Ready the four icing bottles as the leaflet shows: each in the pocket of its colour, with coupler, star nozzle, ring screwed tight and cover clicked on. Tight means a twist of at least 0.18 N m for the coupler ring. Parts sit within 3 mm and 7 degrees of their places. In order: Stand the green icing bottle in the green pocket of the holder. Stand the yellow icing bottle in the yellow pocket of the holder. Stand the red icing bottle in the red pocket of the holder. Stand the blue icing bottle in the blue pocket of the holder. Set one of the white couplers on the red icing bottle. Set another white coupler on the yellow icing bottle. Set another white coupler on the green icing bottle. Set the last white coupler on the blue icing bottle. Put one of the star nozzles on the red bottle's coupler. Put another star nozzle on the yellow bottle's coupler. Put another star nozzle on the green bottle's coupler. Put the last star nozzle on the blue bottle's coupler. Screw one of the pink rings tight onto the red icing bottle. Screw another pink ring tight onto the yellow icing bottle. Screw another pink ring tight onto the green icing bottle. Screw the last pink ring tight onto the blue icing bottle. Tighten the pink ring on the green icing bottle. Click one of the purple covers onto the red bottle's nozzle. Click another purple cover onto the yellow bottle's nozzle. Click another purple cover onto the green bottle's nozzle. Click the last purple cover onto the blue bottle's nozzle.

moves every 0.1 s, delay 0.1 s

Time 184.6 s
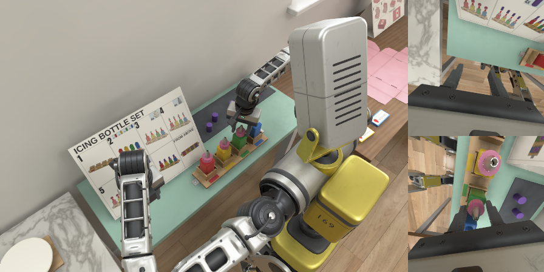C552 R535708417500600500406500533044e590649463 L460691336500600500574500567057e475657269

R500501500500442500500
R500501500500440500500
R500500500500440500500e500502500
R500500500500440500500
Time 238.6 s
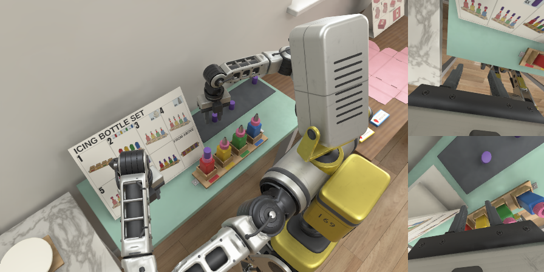C552 R509706432500600500593500536041e576656458 L460691336500600500574500567057e475656268

R507526544
R506527540
R504524530501500500500
R503519518
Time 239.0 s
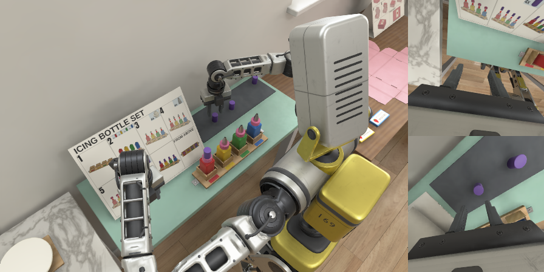C552 R511717451500600500593500536041e583662461 L460690336500600500574500567057e475656268

R501510508
hold
R500500500
hold
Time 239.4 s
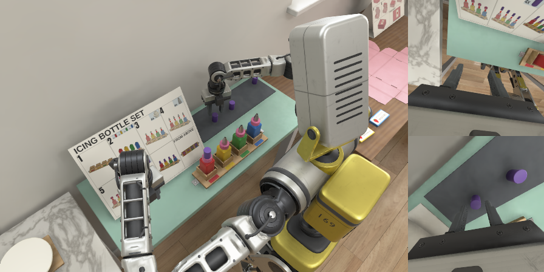C552 R512722456500600500593500536041e584664462 L460691336500600500574500567057e475656268

R500501500
R499506500
R499512500
R500516499
R500516499
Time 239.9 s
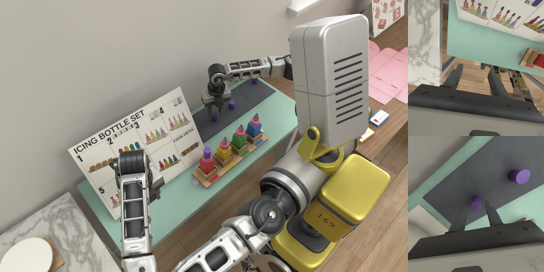C552 R512725456500600500593500536041e584665461 L460691336500600500574500567057e475656268

R500512500
R499509500
hold
hold
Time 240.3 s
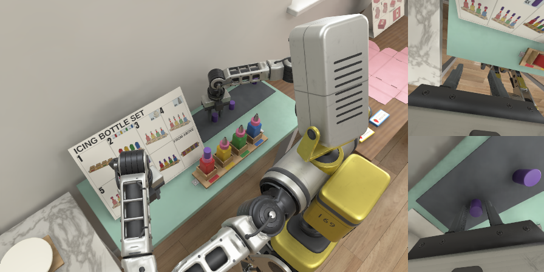C552 R512731455500600500593500536041e583668461 L460691336500600500574500567057e475656268

hold
R500500500500500500460
hold
hold
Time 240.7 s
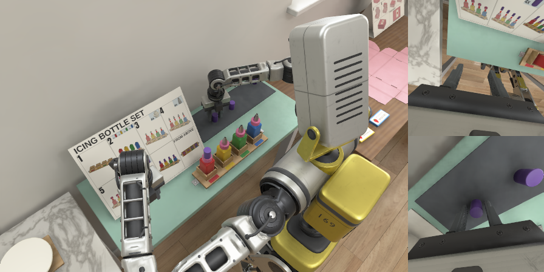C552 R512731455500600500593500536026e583668461 L460691336500600500574500567057e475656268

hold
R500495499
R500488499
R501480493
R503474481
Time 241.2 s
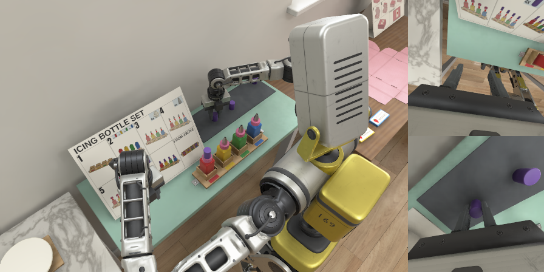C552 R512729455500600500593500536025e583667461 L460691336500600500574500567057e475656268

R504469471
R504469465
R504470461
R505471460
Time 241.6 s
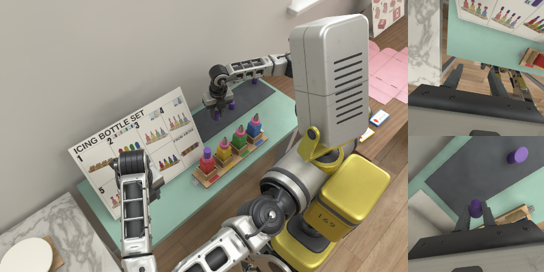C552 R513716444500600501593500536025e583662462 L460691336500600500574500567057e475656268

R506471459e492481496
R505471460e489480494
R505471460e486484492
R505471460
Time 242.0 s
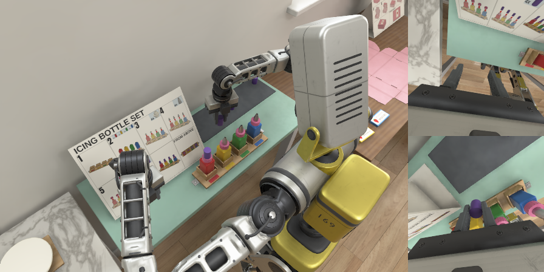C552 R516704427500600501593500536025e580654460 L460691336500600500574500567057e475656269

R505472460
R505476460
R504485466
R502499477
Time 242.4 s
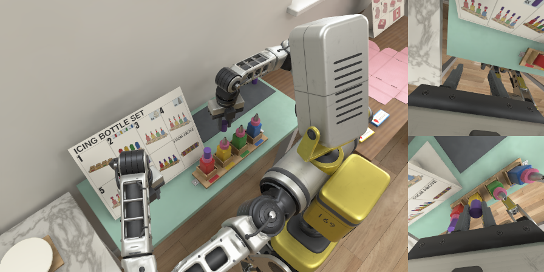C552 R518692409500600501593500536025e573648455 L460691336500600500574500567057e475656269

R501506487
R501505495
hold
hold
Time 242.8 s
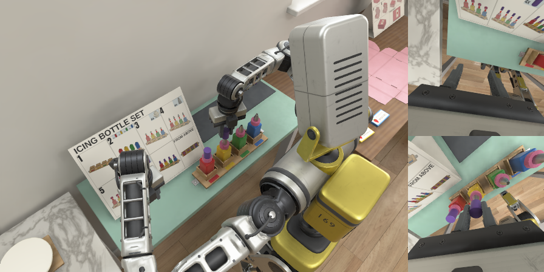C552 R519692402500600500593500536025e569647453 L460691336500600500574500567057e475656269

hold
R499508500
R499515501
R500519501
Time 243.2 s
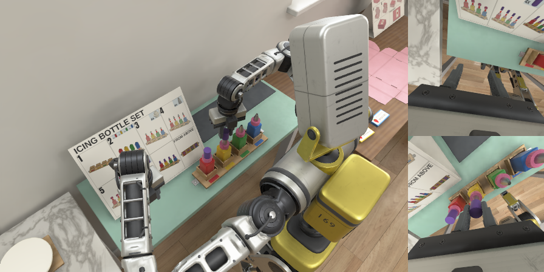C552 R519694402500600500593500536025e569648453 L460691336500600500574500567057e475656269

R500518500
R500515500
R500512500
R500510500
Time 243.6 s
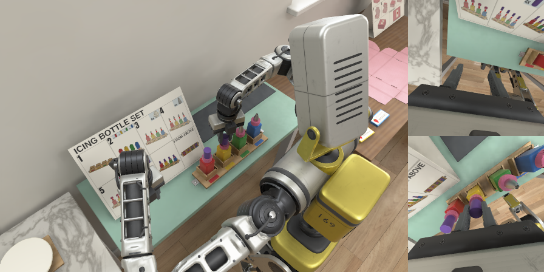C552 R519701402500600500593500536025e569652453 L460691336500600500574500567057e475656268

R500510500
hold
hold
R500506500500500500513
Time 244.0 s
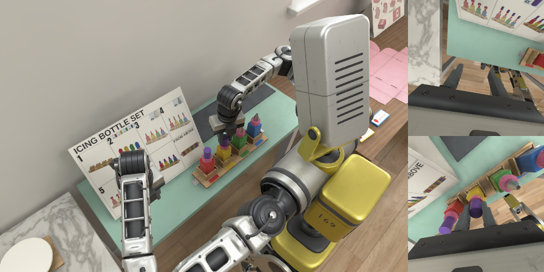C552 R519702402500600500593500536025e570653454 L460690336499600500574500567057e475656268

R500501500
R499490500
R500478501
R502469509
